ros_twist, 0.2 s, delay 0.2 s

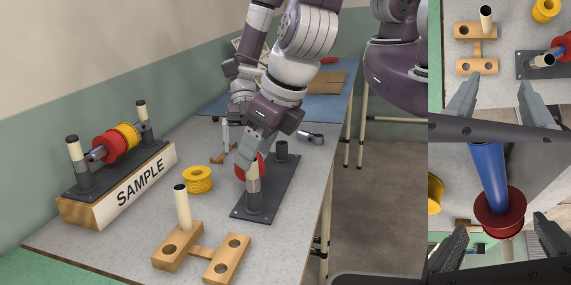R 454 91 102, -9 67 -74, -98 -21 -7, 94. L 406 340 216, 39 -18 -90, -41 -91 1, 56. Base. Camera 341 853 476, 23 -88 -41, -97 -21 -10

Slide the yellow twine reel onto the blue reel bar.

right_twist: {linear: {x: 0.074, y: 0.005, z: 0.040}, angular: {x: 0.07, y: -1.45, z: 1.04}}
right_gripper: {position: 0.094}
left_twist: {linear: {x: 0.000, y: 0.000, z: 0.000}, angular: {x: 0.00, y: 0.00, z: 0.00}}
left_gripper: {position: 0.056}
cmd_vel: {linear: {x: 0.000, y: 0.000}, angular: {z: 0.00}}
